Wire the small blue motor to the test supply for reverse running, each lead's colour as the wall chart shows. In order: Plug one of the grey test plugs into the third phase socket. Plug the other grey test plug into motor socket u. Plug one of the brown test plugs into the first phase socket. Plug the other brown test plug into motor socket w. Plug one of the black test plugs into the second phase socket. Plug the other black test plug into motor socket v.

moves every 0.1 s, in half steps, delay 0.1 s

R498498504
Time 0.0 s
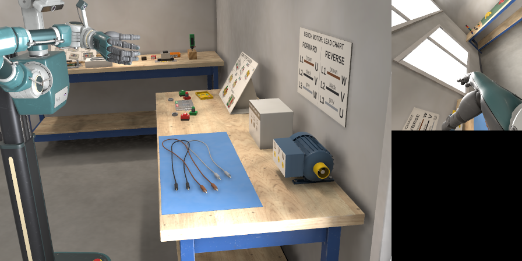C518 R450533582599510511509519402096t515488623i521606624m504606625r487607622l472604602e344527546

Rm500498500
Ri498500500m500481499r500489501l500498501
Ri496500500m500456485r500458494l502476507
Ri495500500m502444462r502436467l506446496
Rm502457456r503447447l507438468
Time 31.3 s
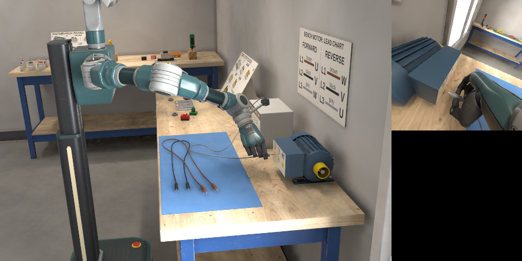C518 R555645612533594504512500401002t519534606i519557608m506545563r490543556l478542551e469566599

R504498500
R504498500
R505498503
R505498503
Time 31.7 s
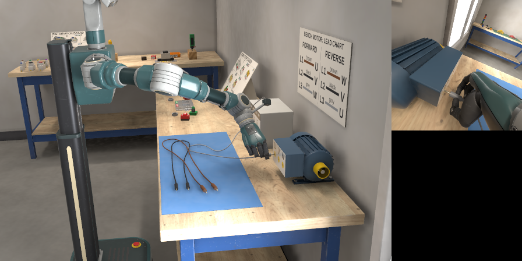C518 R556645612533594504512500401001t518534606i519557608m506545563r490543556l478542551e469566600

hold
hold
Rt501507497i501493496
Rt501506498
hold
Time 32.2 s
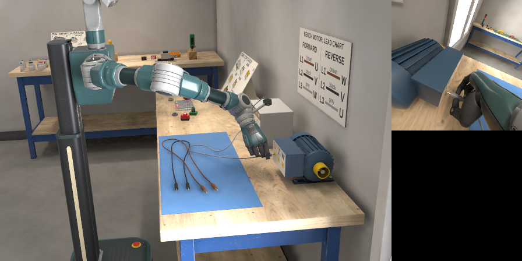C518 R557645612533594504512500401001t518534606i519557608m506545563r490543556l478542551e470567601

R499496502t501508496i502491495
R501494503t502511494i503489493
R504494505t502514493i503487492
R510496507t502515492i501485490
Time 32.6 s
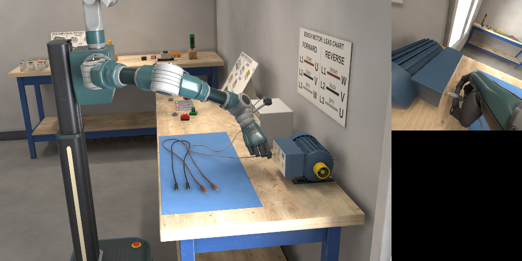C518 R557644612533594503511500401001t519535606i524557608m506545563r490543556l478542551e470566601

R514496512t502516491i497483487
R518498509t505518490i503482487
R519498508
R518498509
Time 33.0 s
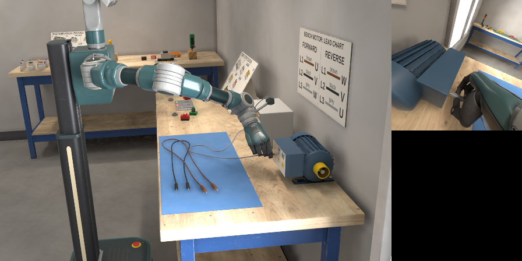C518 R560644613533594503511500401000t517535605i519556608m506545563r490543556l478542551e471567603

R519498510
R519498510
R515498510
Rt504517490i504482488
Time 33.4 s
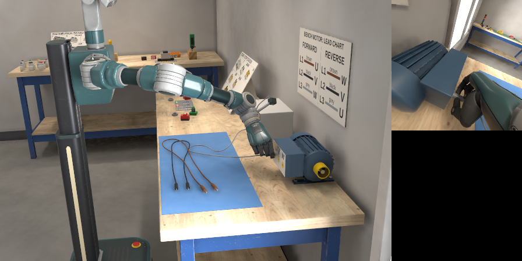C518 R561644613533594503511500401000t516536605i519557607m506545563r490543556l478542551e473568605

hold
hold
R502498505
R495498502
R491498500
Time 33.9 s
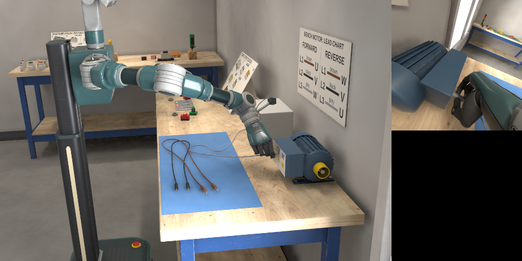C518 R561644613534594503511500401000t516536605i519557608m506545563r490543556l478542551e473568605

R493498501
R495498502
R494498503
Rt503516491i504484489
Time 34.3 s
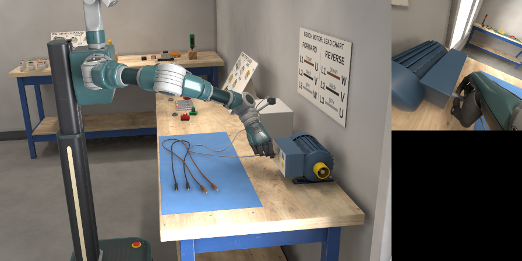C518 R561644613534594504512500401000t517536605i519557608m506545563r490543556l478542551e472567603

Rt502513493i503486491m500500499
Rt502515492i504484490
Rt502517491i504483489
Rt502518490i504482488
Rt501509495i502490494
R497498501t501500500i500499500
Rt500499500i500501500
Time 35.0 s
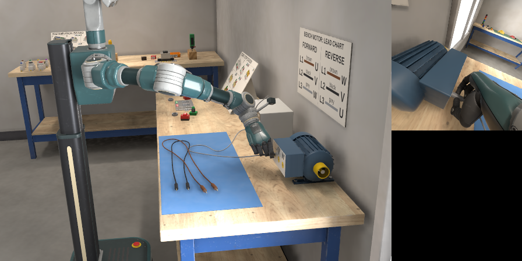C518 R561644613534594504512500401000t517535605i518557608m506545562r490543556l478542551e472567603

Rt500498500i500501500
Rt500498499i500501499
Rt500497499i500502499
R497500501t500496500i499504499
R497496501i500503500
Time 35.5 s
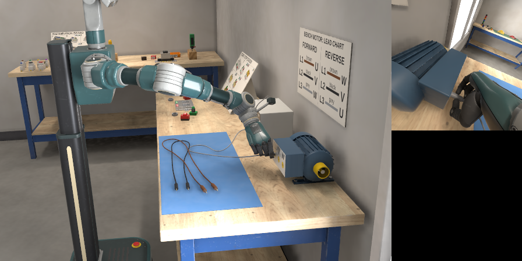C518 R560644613533594504512500401005t517532605i518560608m506545562r490543556l478542551e472567603

R495484502t500499500i499503500m500499503r500499502l500499501
R490472502500502500500t501501500i500501500m500499506r500497503l501498505
R481462501500510500500t501501501i500501500r500498506l500499504e496478495
R473460499500518500500t500501501m500500506r500499504l501498504e496474498
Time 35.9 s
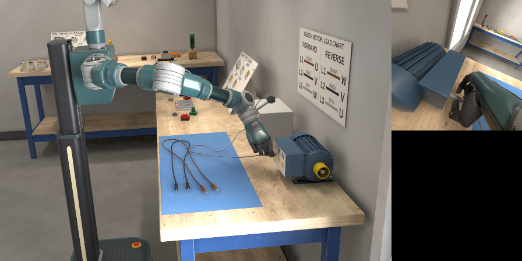C518 R560642613533594504511500401008t517530605i518563608m506544565r490542557l478541552e471566602

R461464497500530500500m500500506l500499504e496480498
R449468493500538500500m500500506r500500502l501499504
R441472491500542500500r500500502
R436478489500542500500r500500502
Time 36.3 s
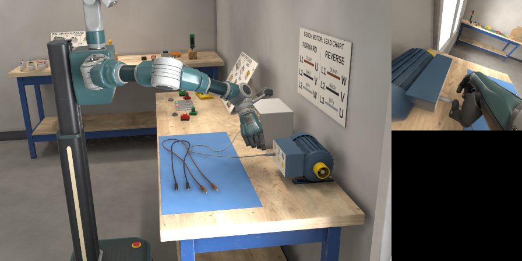C518 R553635611534594498493500400008t517531606i518563608m506543572r490541562l478539557e470561601

R432486487500542500500r500500502l500500501
R429490485499542502500r500500502
R426494486499542502500r500500502
R426496486500542500500r500500502
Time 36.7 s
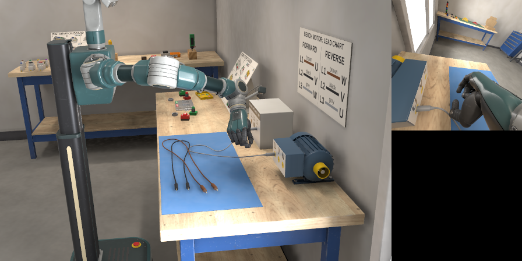C518 R540632608532594488464500407008t517531606i518563608m506544574r490540564l478539559e467560597

R425502483500542500500
R424506480500542500500
R425512478499542502500
R428516478499542502500
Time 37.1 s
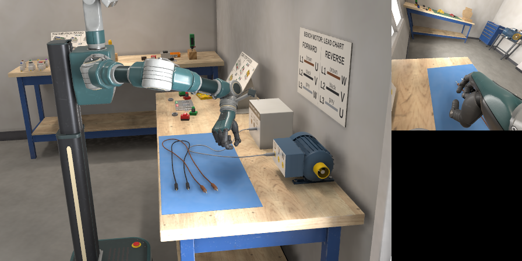C518 R525632604527594480439501421008t517531606i518563608m506544574r490540566l478539559e463561592

R433522478499542502500
R437526478500542500500
R444534477500542500500e485512485
R453538477500540500500e490514490
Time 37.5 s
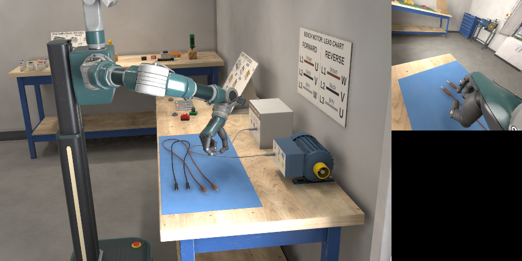C518 R511636599519594473418500442008t517531606i518563608m506544574r490540566l478539559e458564587

R467540480500534500500
R478536486500526500500
R490528493500514500500
R497518496
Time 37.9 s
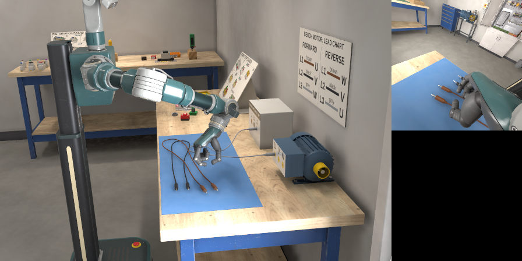C518 R504644594512594469407500463008t517531606i518563608m506544574r490540566l478539559e457567586

hold
R497500501
hold
R497498501
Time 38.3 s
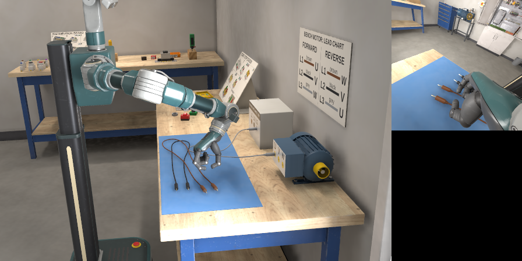C518 R504647594511594469406500465008t517531606i518563608m506544574r490540566l478539559e457569586

hold
R502502496
R506508489500502500500
R512518482
R517526477
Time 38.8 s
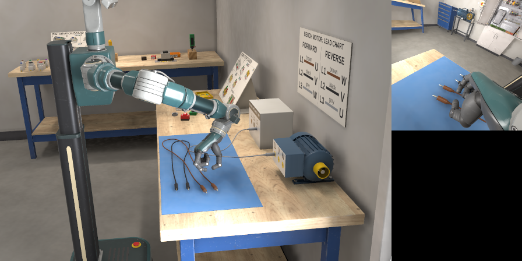C518 R505648592511594469406500466008t517531606i518563608m506544574r490540566l478539559e457569586

R518534475498502499500
R512538477
R508538484
R504532493
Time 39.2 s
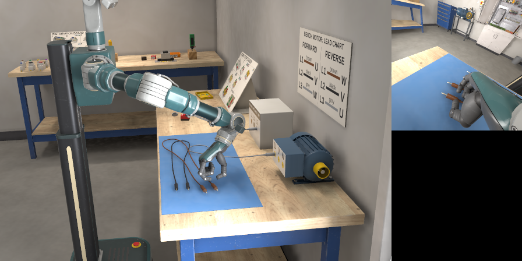C518 R508655587511594468406500467008t517531606i518563608m506544574r490540566l478539559e460572589

R501524498
R497516501
R497512501
R497508501
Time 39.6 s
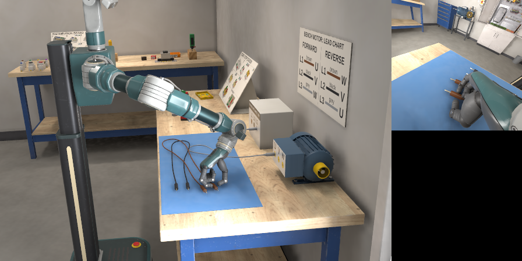C518 R509660586511594468406500467008t517531606i518563608m506544574r490540566l478539559e461575590

R499504502
hold
hold
R496502503t500502501i500497500
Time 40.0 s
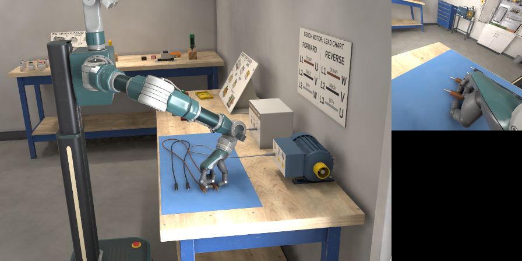C518 R509661586511594468406500467007t518531606i518563608m506544574r490540566l478539559e461576590

Rt500504501i500495500
hold
R496502503t499504500i500495500
Ri501495500
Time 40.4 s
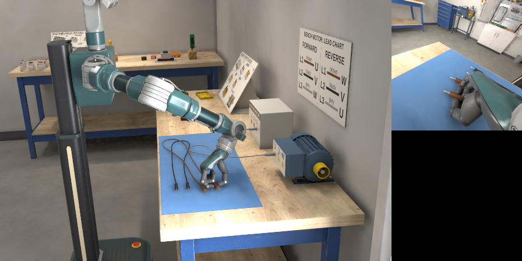C518 R509661587511594468406500467003t518533607i518559608m506544574r490540566l478539559e461576590

Rt499499500i500499500
Rt500504497i501495497m500500499r500500498l501500499
Rt500510494i502491493m500500497r500500497l501500497
Rt501514492i503488492
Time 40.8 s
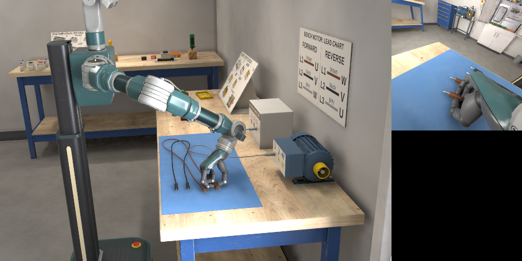C518 R509661587511594468406500467002t518533606i519557607m506544574r490540565l479539559e461576590

R496492503t501513494m500500497r500500497
R496476507t501513494i503488494m500500497r500500497l501500497
R499456520500494500500t501511495i502489495m500500497
R499444540500482500500t500507498i501493498m500500497r500500497
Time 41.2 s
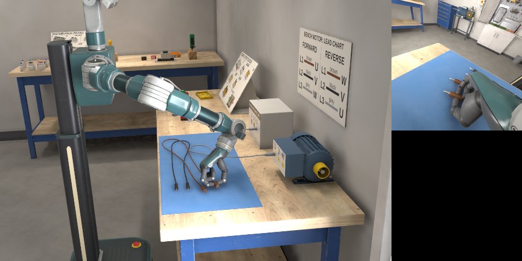C518 R509659587511594468406500467000t518535605i519557607m507544570r490540562l479539555e461575590

R499440565500472500500t500505498i501495498m500500497r500500497l500500498
R500444589500464500500m500500497l500500498
R503452606500462500500t501507496i502493496m500500497r500501497l500501498e524470527
R503460613500464500500t501509495i502492495m500500497e531478535
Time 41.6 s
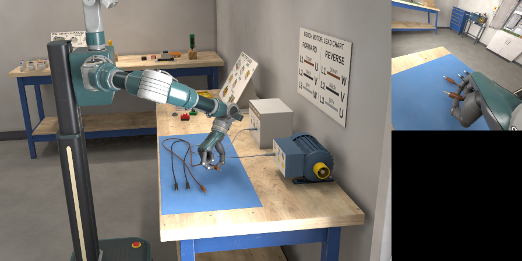C518 R509647601518594471415500448001t518534606i519557608m507544566r491540559l479539553e461569590

R505468618500466500500t501510495i502490495m500501498l500501499e537480545
R505474618500468500500t501511494i501489494m500501498r499501499l500501499
R505478618500468500500t501507496i500493496
R505482618502468501500t501506497i500495497r499501499l500501499e546482572
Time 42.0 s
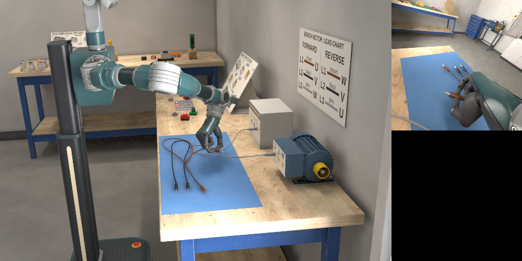C518 R511641625524594476429500429001t518535606i519556607m507545563r490541557l479541551e468565598

R507486619502468501500r500501499e545476581
R510488618500468500500r500502499l500501500e543480586
R510490618500468500500e538494586
R511494619500468500500e533496588
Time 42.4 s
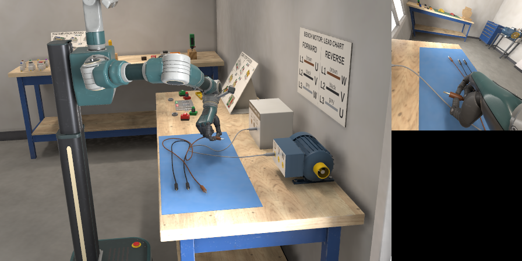C518 R513639652529594482449499414001t518535606i519557607m507545563r490543556l478542551e479561618

R511496619502468501500e528484596
R514498618502468501500e522480600
R517498618501466498500
R519502617501466498500
